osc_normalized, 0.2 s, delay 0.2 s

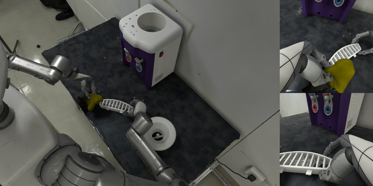R 488 -46 29, -13 56 -82, 97 23 0, 38, tips 14 22 134, 25 77 135, 7 75 135, -11 71 131. L 396 141 93, -34 -64 -69, -87 -7 49, 8, tips 15 -30 136, 26 -54 136, 10 -56 138, -11 -52 132. Base. Camera 100 -424 1088, 41 32 -85, 64 -77 1

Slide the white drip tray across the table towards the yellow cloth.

[0.000, 0.000, 0.000, 0.000, 0.000, 0.000, 0.55, 0.000, 0.000, 0.000, 0.000, 0.000, 0.000, 0.000, 0.000, 0.000, 0.000, 0.000, 0.000, -0.046, 0.031, 0.012, -0.002, 0.002, -0.010, 1.00, 0.000, 0.000, 0.000, 0.000, 0.000, 0.000, 0.000, 0.000, 0.000, 0.000, 0.000, 0.000, 0.000, 0.000, 0.000]
